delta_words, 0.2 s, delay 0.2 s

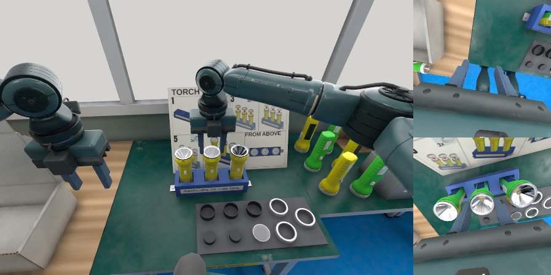R 15 374 398, 0 100 0, 100 0 7, 46. L -240 332 249, 0 100 0, 100 0 6, 52. Base. Head -4 40. Camera 552, 0 64 77, 100 0 0

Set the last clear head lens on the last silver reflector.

R up 1 open 10 L right 0 B500500500 E501500
